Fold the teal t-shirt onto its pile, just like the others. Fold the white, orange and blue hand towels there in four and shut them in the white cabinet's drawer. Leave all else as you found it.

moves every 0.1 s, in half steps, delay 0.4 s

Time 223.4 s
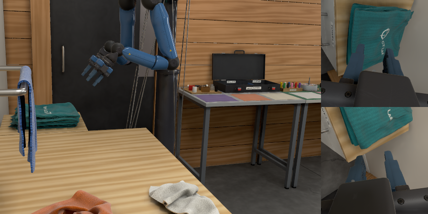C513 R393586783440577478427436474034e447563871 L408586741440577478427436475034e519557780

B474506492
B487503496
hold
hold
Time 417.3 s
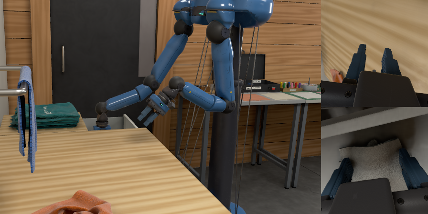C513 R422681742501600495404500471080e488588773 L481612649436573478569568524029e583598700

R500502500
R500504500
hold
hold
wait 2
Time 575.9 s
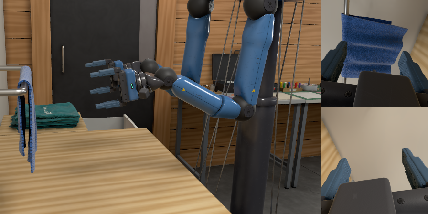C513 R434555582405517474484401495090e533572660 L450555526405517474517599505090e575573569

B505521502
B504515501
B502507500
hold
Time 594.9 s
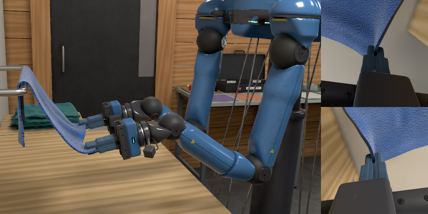C513 R441581524407524470477403493003e535605599 L457581473408523468522597507003e577606514

R517500505504498487500 L518500507504500487500
R514500505503500491500 L514500505503500489500
R510498504501500493500 L510498504501500493500
R504500501 L504500501501500496500
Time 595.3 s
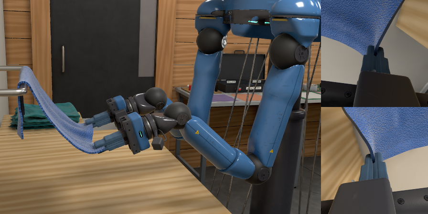C513 R445581525411534471467406490003e535605598 L462581474411534469532594511003e576606514

hold
hold
hold
hold
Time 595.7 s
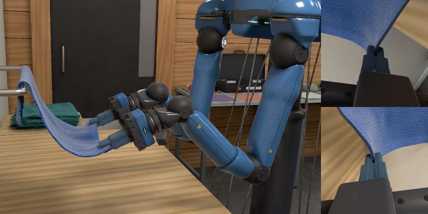C513 R448581526413541471461409488003e534604597 L465581476414541470538591513003e575606514

R501496501 L501494501
R501486501e500486500 L501484501e501486501
R500472500e500472500 L500474500e503472500
R500462500e499462499 L500464500e503462500
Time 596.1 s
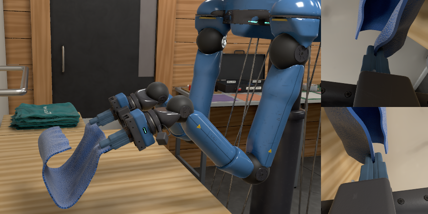C513 R448581526413541471461409488003e535604597 L464581475414541470539591513003e575606514

R500454500e499458496 L501454501e499460499
R501448501e496456493 L501448501e494458497
R501454501e499458496 L500454500e497460500
R500458500e500458497 L500458500e499460499
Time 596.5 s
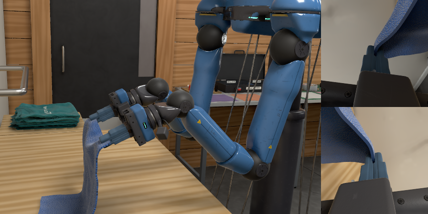C513 R448575526413541471461409488003e534599596 L464575475414541470539591513003e575601514

R500458500e499458499 L500458500e500460500
R500458500e499458499 L500458500e500460500
R500462500e500460500 L500462500e503460500
R500462500e500460500 L500462500e503460500
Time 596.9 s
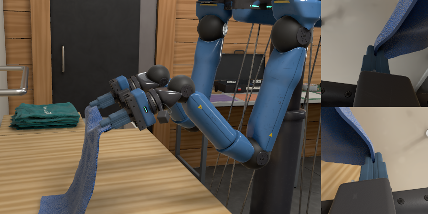C513 R448565526413541471461409488003e534590596 L465565476414541470539591513003e574591513

R501460501e500460500 L500460500e503460500
R501458501e499458499 L500456500e500460500
R501460499e500460500 L503458500e501460501
R501460499e500460500 L503460500e503460500
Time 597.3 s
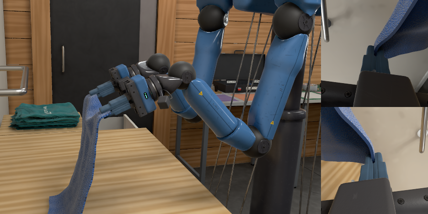C513 R448556526413541471461409488003e534581596 L464556476414541470539591513003e574582513

R500460500e500460500 L500462500e503460500
R501458501e499460499 L500460500e500460500
R501462501e500460500 L500462500e503462500
R500472500e503462506 L500472500e509462503
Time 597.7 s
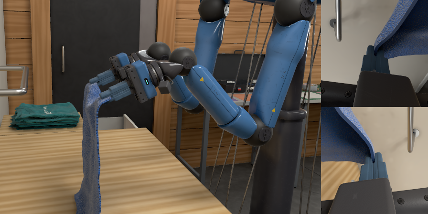C513 R448547526413541471461409488003e534571596 L465547475414541470539591513003e574573513

R500486500e503476506 L501486501e509476503
L501494501
hold
hold
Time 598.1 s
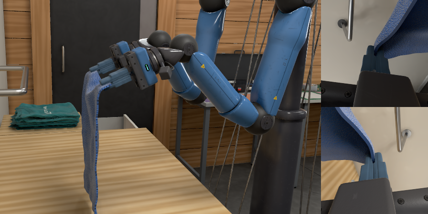C513 R448539526413541471461409488003e534563596 L464539475414541470539591513003e574564514

hold
hold
hold
hold
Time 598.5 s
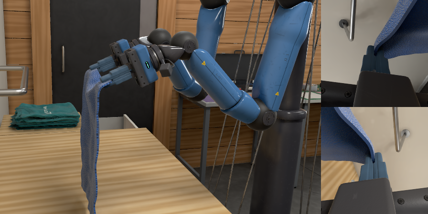C513 R448538526413541471461409488003e535562597 L465538476414541470539591513003e575563514

hold
hold
hold
hold
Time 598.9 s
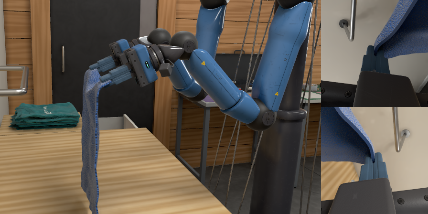C513 R448538526413541471461409488003e535562597 L465538476414541470539591513003e575563514

hold
hold
hold
hold
